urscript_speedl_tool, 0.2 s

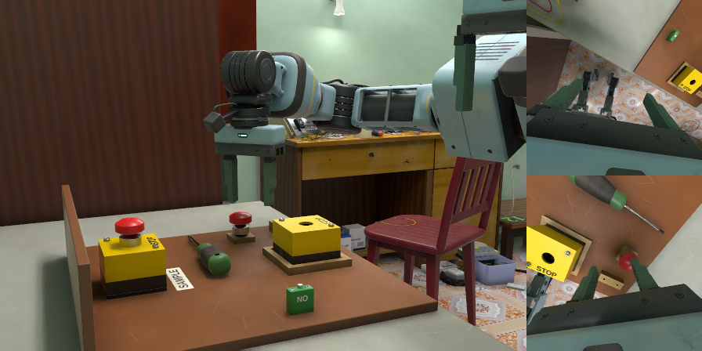R -23 213 933, 0 100 -1, -90 1 44, 58. L 267 38 600, 0 100 0, -61 0 79, 110. Base. Camera 312, 0 19 98, 100 1 0

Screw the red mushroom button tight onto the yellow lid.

speedl(in_tool([-0.042, 0.076, 0.022, -0.01, -0.01, -1.75]), a=5) # right
rq_move(121) # right
speedl(in_tool([0.000, 0.000, 0.000, 0.00, 0.00, 0.00]), a=5) # left
rq_move(0) # left
set_base([0.000, 0.000, 0.00])
